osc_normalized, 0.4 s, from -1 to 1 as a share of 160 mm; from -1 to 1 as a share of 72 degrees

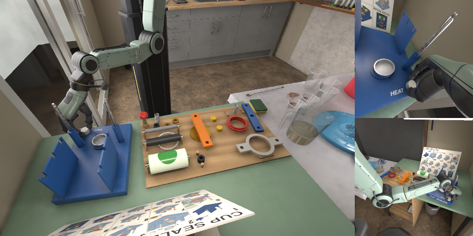R 252 -544 836, 0 0 -100, 29 -96 0, 19, tips 21 35 149, 32 74 150, 9 73 150, -14 52 67. Camera 851 -519 1328, -57 44 -69, 62 79 -1

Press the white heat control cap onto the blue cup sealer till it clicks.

[0.000, 0.003, -0.004, 0.000, 0.000, 0.000, 0.59, -0.018, -0.241, 0.092, 0.029, 0.126, 0.043, 0.011, 0.120, 0.051, 0.000, 0.000, 0.000]
